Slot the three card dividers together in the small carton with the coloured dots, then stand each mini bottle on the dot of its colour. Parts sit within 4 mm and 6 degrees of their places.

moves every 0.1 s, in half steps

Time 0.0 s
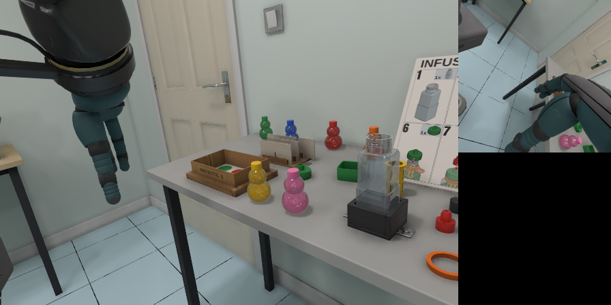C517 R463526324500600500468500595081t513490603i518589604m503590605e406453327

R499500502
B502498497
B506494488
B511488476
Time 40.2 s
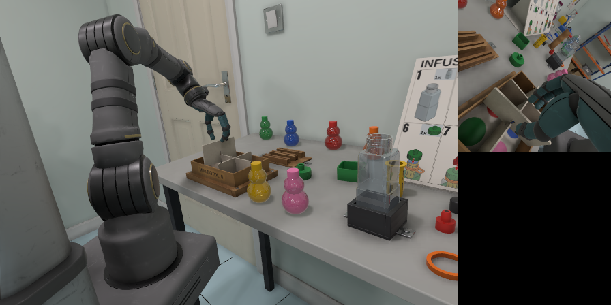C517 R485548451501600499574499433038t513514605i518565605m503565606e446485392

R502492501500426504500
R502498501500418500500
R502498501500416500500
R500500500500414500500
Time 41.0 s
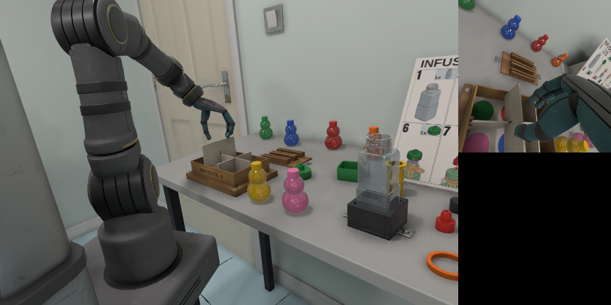C517 R485548451499600500600501509039t513513605i518565605m503565606e449481369

R503498499500416500500
R502500501500418500500
R502500501502440501500
hold
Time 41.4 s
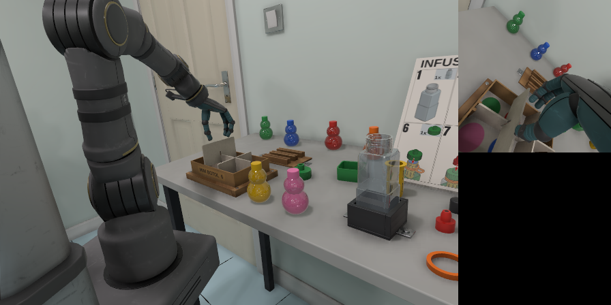C517 R486548451499600499583501555039t513513605i518565605m503565606e452482359

hold
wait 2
R500500500
hold
R498506499
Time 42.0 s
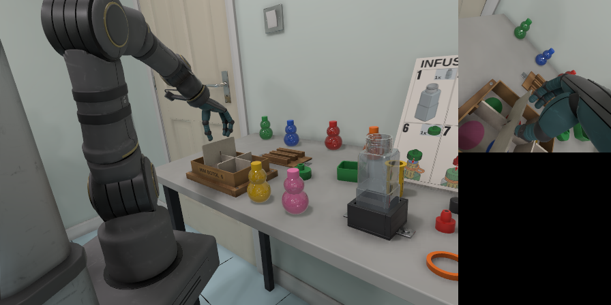C517 R485547451499600500580500560039t513513605i518565605m503565606e453482358

R498512499500498500500
R498522499500500500500
R501526498500502500500
R501528498500504500500
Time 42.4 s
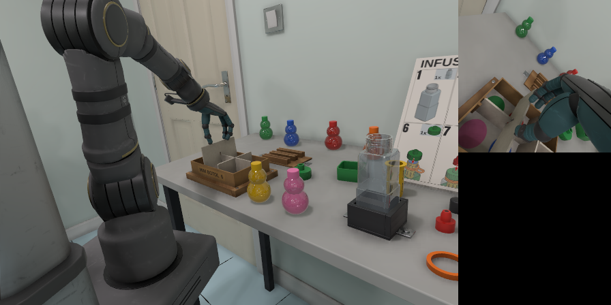C517 R485550451500600500580500560040t513513605i518565605m503565606e453482358

R503532499500506500500
R503532499
R503532499498506499500
R501530498i500501500
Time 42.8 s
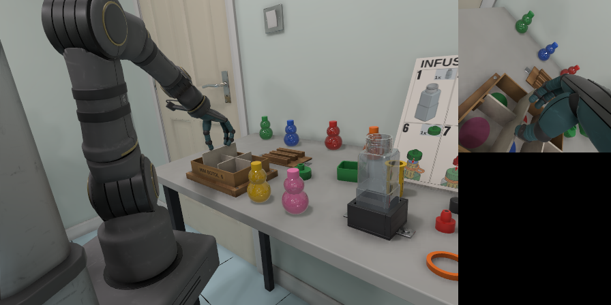C517 R485555450500600500582500558040t513513605i518565605m503565606e452481360

R501530496500506500500
R501530496500506500500t500500499
R503530499499506502500
R503524499
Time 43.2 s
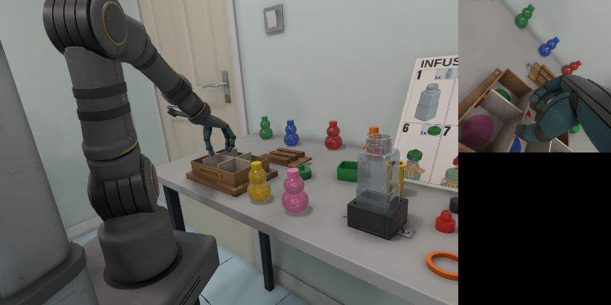C517 R485559450500600500583500555039t513514604i518566605m503565606e451481362

hold
Ri499500500
Rt500500501
hold
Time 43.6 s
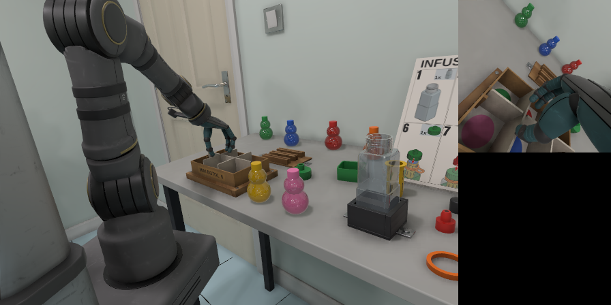C517 R485559450500600501584500555040t513513604i517566605m503565606e451481363

hold
R503482499498504499500t500499501i500499501
R505456493498510499500
R514432475500524500500t500499500
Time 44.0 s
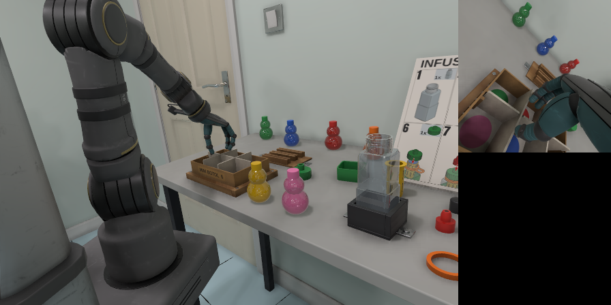C517 R485557450500600500585500553040t513513605i517566606m503565606e451481362

R524424449500536500500
R536440426500546500500
R543460407500550500500
R549480399498552499500e497516441
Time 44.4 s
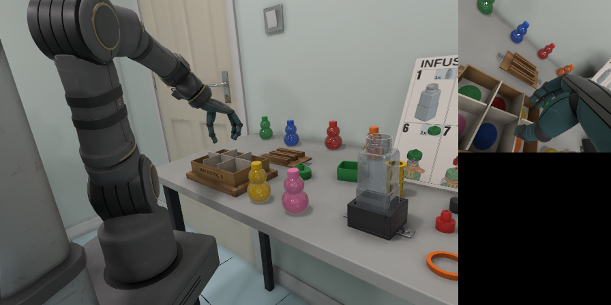C517 R490547440499600500594500534040t513513605i517565606m503565606e451483353

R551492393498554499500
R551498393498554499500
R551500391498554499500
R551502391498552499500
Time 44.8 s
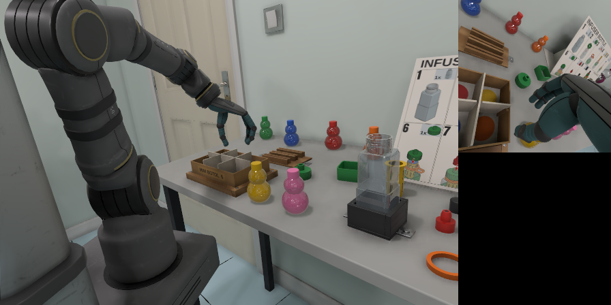C517 R499546421500600500600500502040t513513605i517565606m503565606e450486345

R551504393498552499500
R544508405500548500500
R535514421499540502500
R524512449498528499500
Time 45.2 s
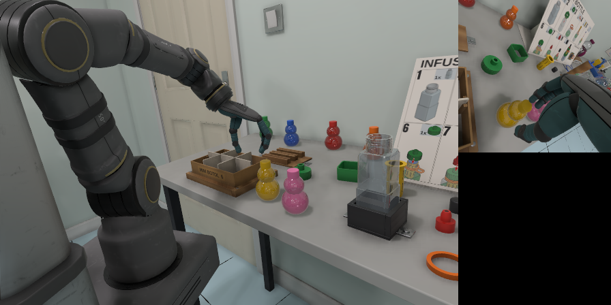C517 R506547406499600501597501477040t513513605i517565606m503565606e446488340

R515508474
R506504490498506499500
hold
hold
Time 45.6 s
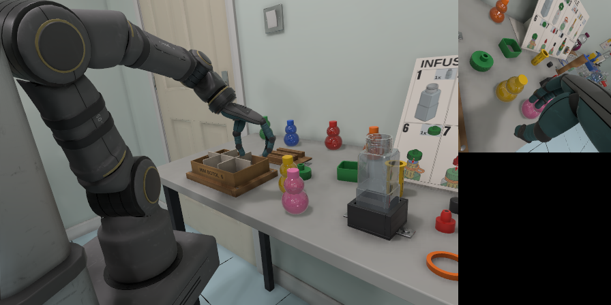C517 R507548404500600500596500473040t513513605i517565606m503565606e445488340

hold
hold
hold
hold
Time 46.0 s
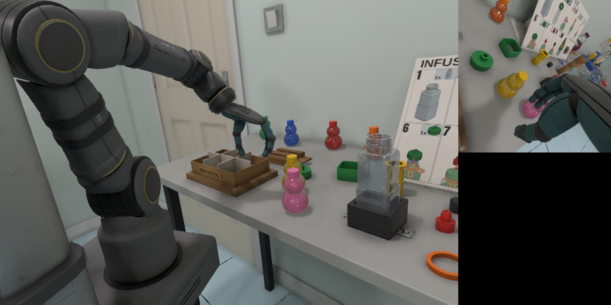C517 R507548404500600500596500473040t513513605i517565606m503565606e445488340

hold
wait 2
R528500507500512500500e512486529
R555500513500524500500e519474561
R585500519500536500500
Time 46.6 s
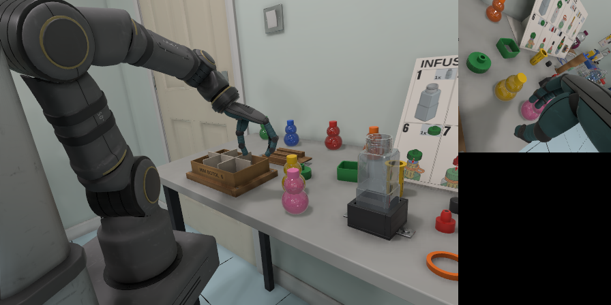C517 R510548404500600500595500468040t513513605i517565606m503565606e446486343

R599500522500542500500
R598500519500542500500
R586500517501538498500
R558500510499526497500
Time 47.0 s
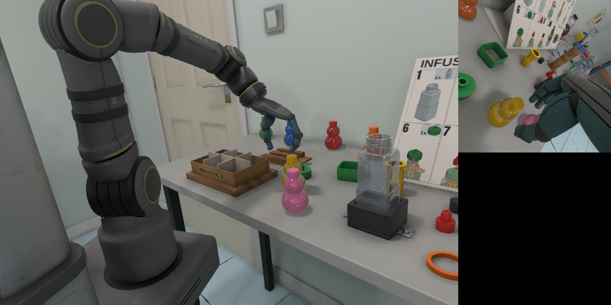C517 R524548408499600500585501448040t513513605i517565606m503565606e450481363

R532500506
hold
hold
hold
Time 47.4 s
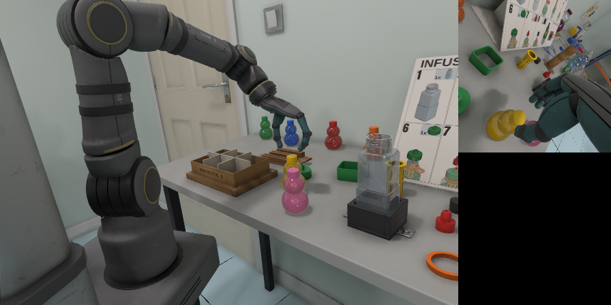C517 R528548408500600500582500443040t513513605i517565606m503565606e451481368

hold
R500518500t500505500i500493500m501494500
R500534500
R500546500t500505500i500492500m500494500
R500544500t500505500i500492500m500494500
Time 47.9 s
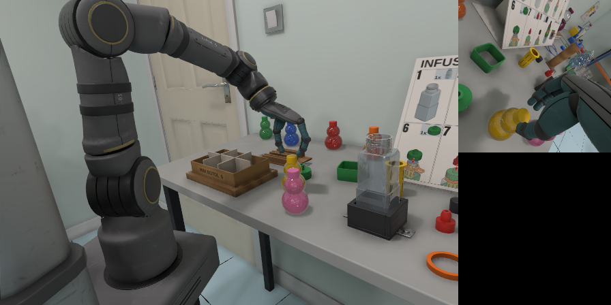C517 R528552408500600499582500443029t513517605i517558606m504560606e452481369

R500532500t500505500i500492500m500494500
Rt500505499i500492499m500494499
Rt500505499i500492499m500494499
Rt500501500i500498499m500494500
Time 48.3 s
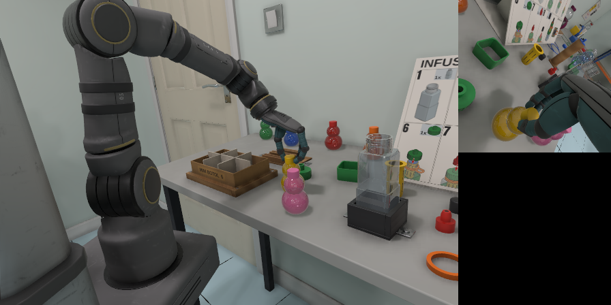C517 R528556408500600499582500443018t513521604i517550606m504553605e452481371

Rt500504500i500496499m500499500
Rt501511497i500493497m500499498
Rt502519495i500489496m500497498
R501496503t501516495i499490496m500496498
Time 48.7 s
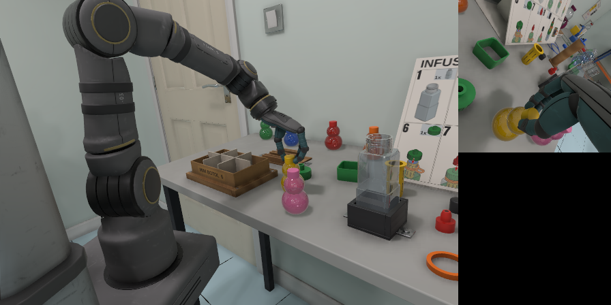C517 R528556408500600500582500443016t513522604i518549605m503553605e452481371

R502476501t501516495i499489496m500494498
R501448503t501515496
R496416509502496501500
R488396519500492500500
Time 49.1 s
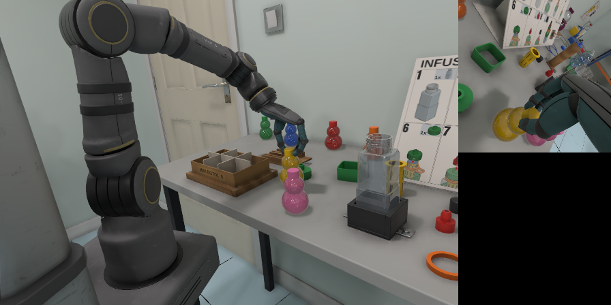C517 R528550408500600500582500443015t513523604i518548605m503552605e451481368

R470398544500488500500t502517495
R452416567500484500500t502518495i499489496m501494498
R436444591499482502500
R427470602499482502500
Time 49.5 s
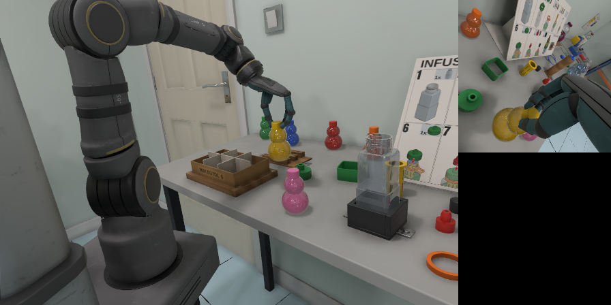C517 R522536417500600500586500450015t513523604i519548605m503553605e450481366

R423488607500482500500
R424502605500482500500
R436514586500486500500
R454522563500488500500m500492497
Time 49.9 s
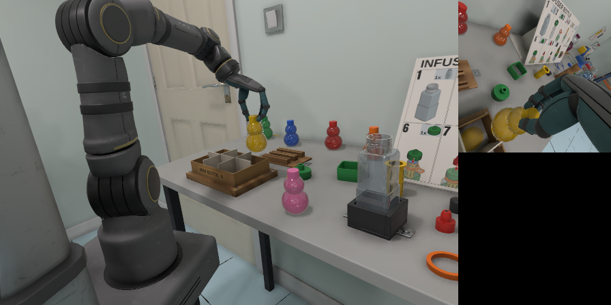C517 R510535433500600499591500458015t513523604i519548605m504553605e450481372

R473520537
R488512519
R497506507
R501502503501500503500
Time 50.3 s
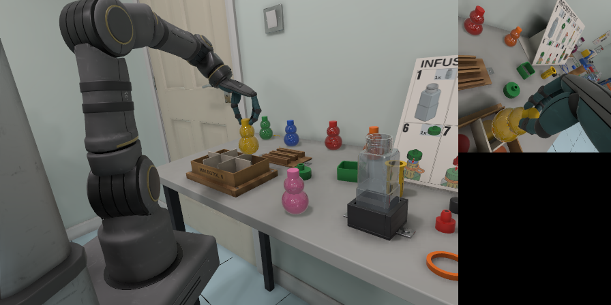C517 R506537438500600500592500461014t513523604i519547605m503553605e450481375

hold
hold
R502500501500500500500
R502504501
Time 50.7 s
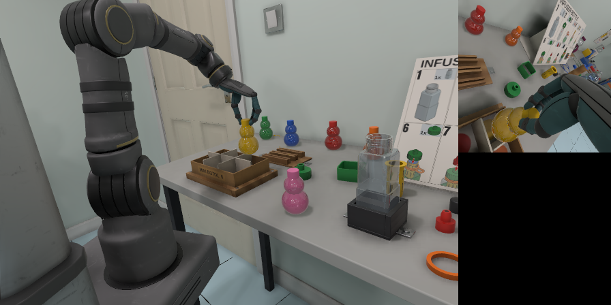C517 R506537438499600500592501461014t513523604i519547605m503553606e450481375

R504526501498500499500t503517495
R506552502496500499500
R506578502
R504590501496500499500
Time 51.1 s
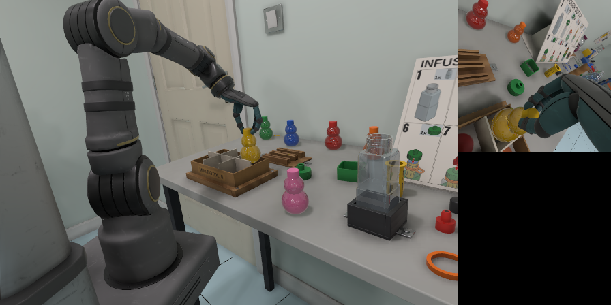C517 R507546438500600498592499461014t514523604i519547605m503552605e450481377

R503578499
R503558499
R501534498
hold
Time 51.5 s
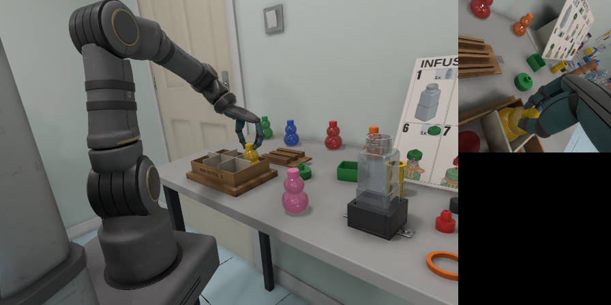C517 R507554438500600497592499461014t514523604i519547605m503552605e450482380

R500506500
hold
hold
Rt501509498i499494498m501496498
R502498501t500499500i500499500m500499500
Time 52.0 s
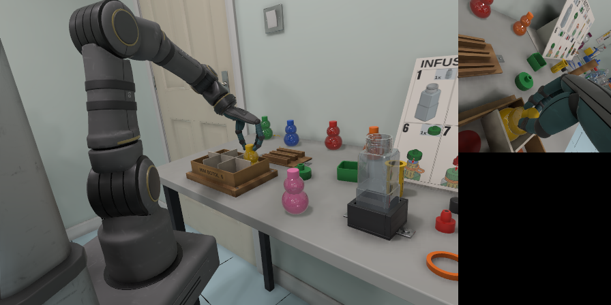C517 R507555438500600498592499461015t514523605i519548605m503552605e450482380

Ri500501500m500501500
Rt500499500i500502500m500502500
R502498501t500499500i500502500m500503500
R502492501t500498500i500503500m500503500
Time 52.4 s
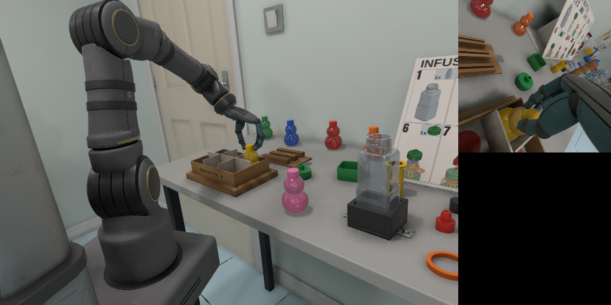C517 R507555438500600498592499461019t513520605i519550606m503555606e450482380

R502470494500504500500t500493500i500512500m500508500
R507450481500510500500t500491500i499515500m500510500
R519448447500522500500t500494500
R531458409502536501500
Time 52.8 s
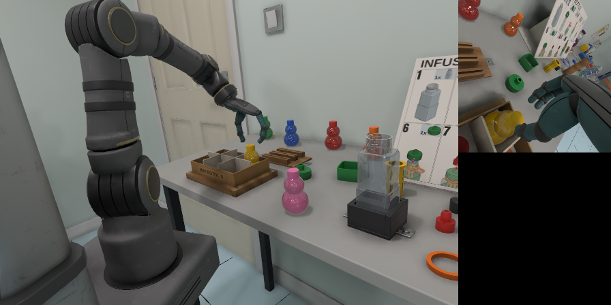C517 R509548434500600498589499455039t513513605i519564606m503565606e450481377

R540476378502546501500
R545488365502552501500i499501500
R544496361500552500500
R545500359500554500500
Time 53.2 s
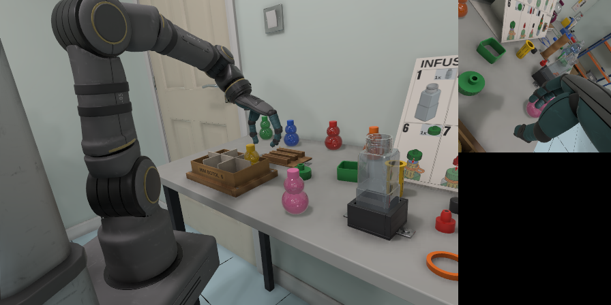C517 R515546416500600499576500435040t513512605i518565606m503565606e450481368

R545502359500554500500t499501500e502502458
R544504362500552500500
R538508382500546500500
R531514405500538500500
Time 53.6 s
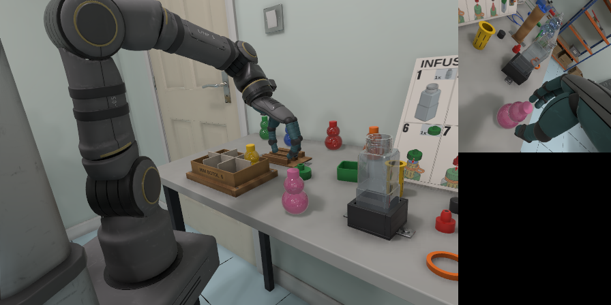C517 R522547392499600500552501415040t512513605i518566606m503565606e450481362

R520512439
hold
R504502489498504499500
hold
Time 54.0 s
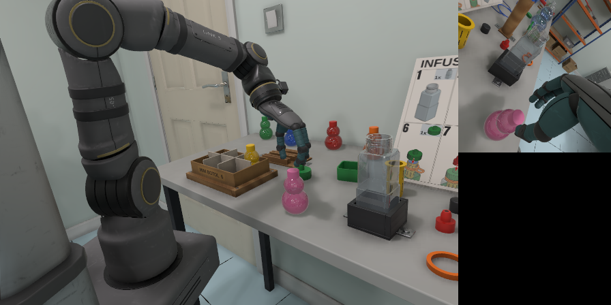C517 R524548386499600500546500411040t512513605i518566606m503565606e450481362

R502500501
hold
R501502503t500503500i500496500m500496500
R501516503t500505500i500494500m500494500
R502534505t500505500i500494500
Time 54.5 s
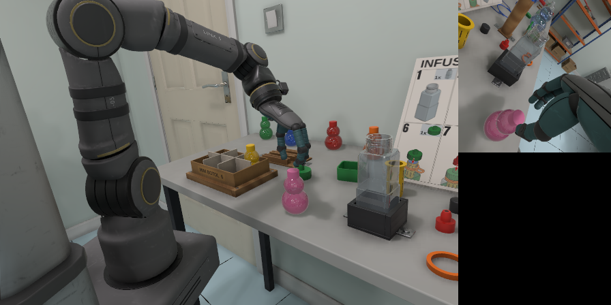C517 R524549386500600500546500411034t512515605i518562606m503562606e450481362

R503544503t500505500i500493500m500494500
R501544503t500505500i500493500m500494500
R500532500t500505500i500493500m500494500
Rt500505500i500493500m500494500
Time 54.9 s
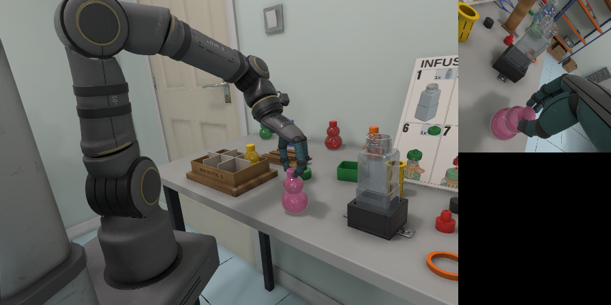C517 R524555387500600500546500411021t513521605i518554606m503555606e451481365

Rt500505500i500493500m500494500
Rt500504499i500496499m500498499
Rt501511497i500493497m500497498
R501502503t502518494i499490495m501496497
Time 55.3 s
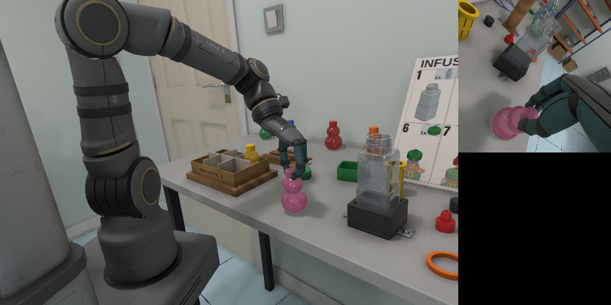C517 R524556387500600500546500411017t513522605i518551606m503552606e451481366

Rt502519494i499489496m501495498
R501496503t501519494i499487496m501493498
R502470501
R500438504m500493497
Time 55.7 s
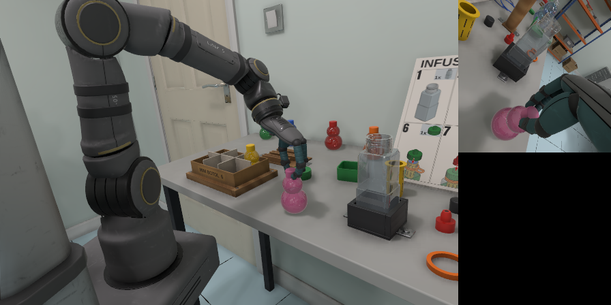C517 R524555387500600500546500411016t513524604i518551606m504553606e451481365

R492404514500492500500
R477386530500482500500
R455398560500472500500
R434424586500468500500
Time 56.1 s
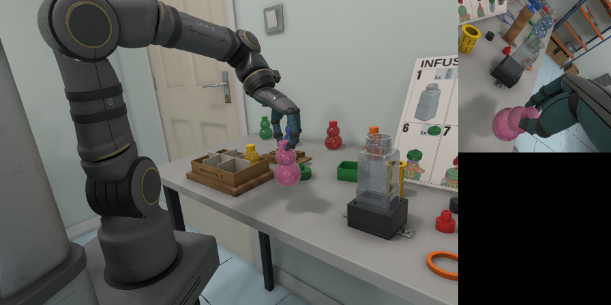C517 R522542390500600500550500414015t512523604i518551606m503552605e449482359

R419456608499466502500
R411478617499466502500
R407492622499466502500
R406498624502466501500
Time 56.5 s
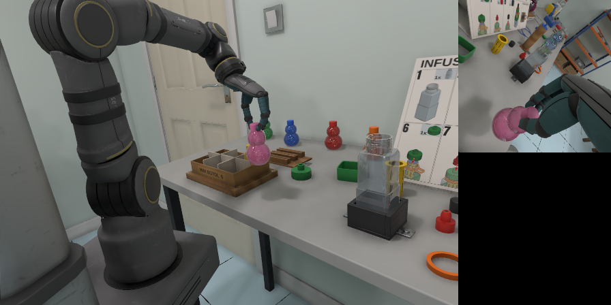C517 R510534406500600500565500424015t512523604i518551606m503552605e448481359

R406500624502466501500
R406500624502466501500
R404500623499464502500
R404500623499464502500
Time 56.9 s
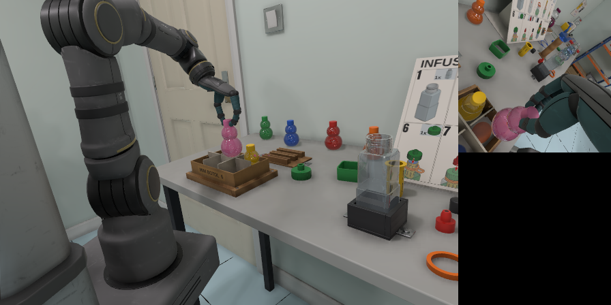C517 R493534428500600500580500440015t512523604i518551606m503552605e448481367

R406502624501464503500
R410506619502466501500
R424516601502472501500
R442524576502478501500
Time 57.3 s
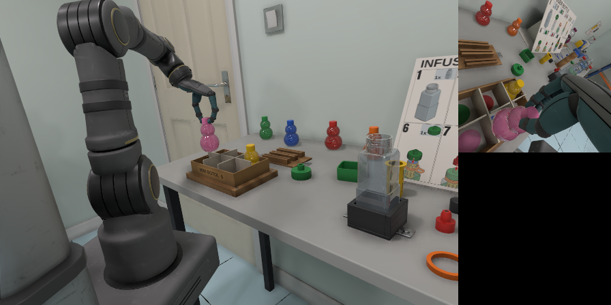C517 R478535446500600499590500456015t512523604i518551606m503552605e447481378

R465522544
hold
Rt503518494
hold
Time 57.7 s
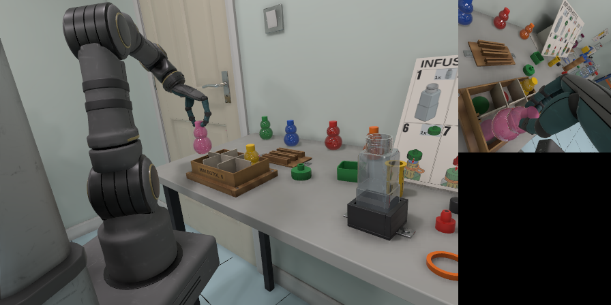C517 R474537452500600500592500461015t512523604i518551606m503552605e446482382

R502500501
hold
R502504501
R504524500
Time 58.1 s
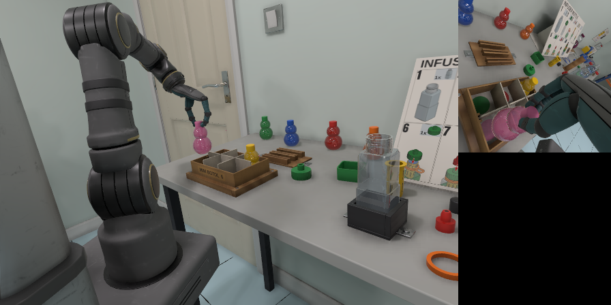C517 R474538452500600500592500461015t513523604i518551606m503552605e446482382

R506552500
R507576498
R504588500
R503578499
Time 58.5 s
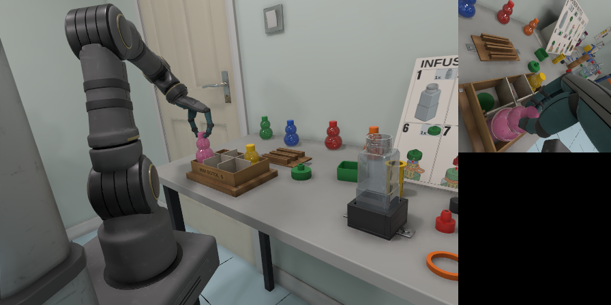C517 R474546452500600500592500461015t513523604i518551606m503552605e446482384

R502560501
R503534499
hold
hold
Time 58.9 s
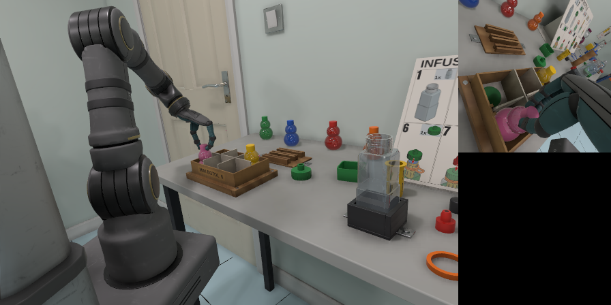C517 R475555452500600500592500461015t513523604i518551606m503552605e446483385

R500502500
hold
hold
Rt501518494i499487494m500494498
hold
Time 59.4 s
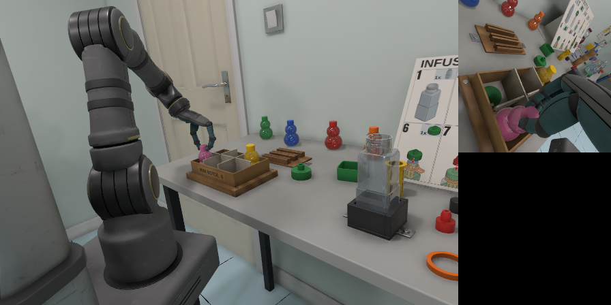C517 R474555452500600500592500461015t513523604i518551606m503552605e446483386

R502498501t500509498i500493498m500497499
Rt501500500i500500501m501500500
Rt501499500i500501501m500501500
R502498501t500499500i500501500m500502500
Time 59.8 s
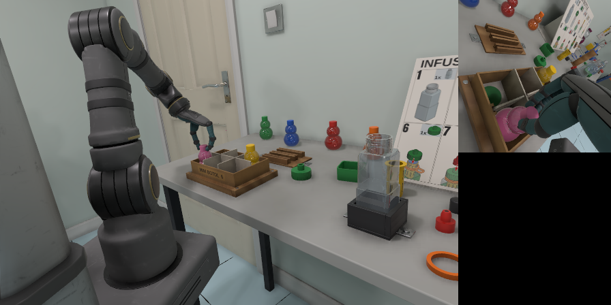C517 R474555452500600500592500461019t513521605i518552607m503553606e446483386

Rt500499500i500502500m500502500
R502496501t500498500i500503500m500503500
R504482500t500492500i500511499m500508500
R511458500499500497500t500491500i500512499m500510500
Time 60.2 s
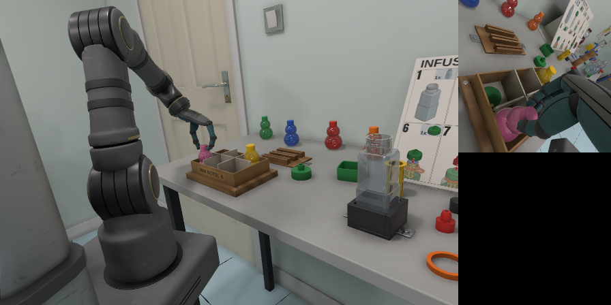C517 R475554452500600500592500461026t513519605i518557606m503557606e446483385

R539446498500502494500t500494500
R581450496501506486500
R619468493501510481500i500501500
R642482494501512477500
